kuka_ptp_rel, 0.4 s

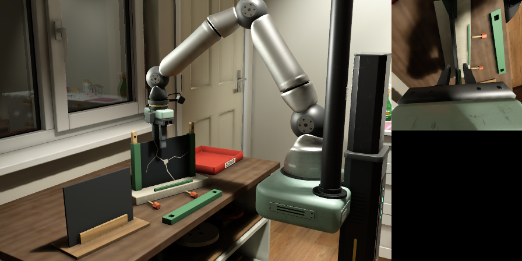R joints -4 25 15 106 -9 50 133, 510 138 174, 0 0 -100, -94 33 0, 30. Torso joints 482. Camera -326 1251 515, 52 -83 -21, -85 -53 0

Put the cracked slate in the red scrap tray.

PTP_REL {A1 0.06, A2 -0.65, A3 0.06, A4 -0.32, A5 0.28, A6 0.92, A7 -0.23}
GRIP(1.1)
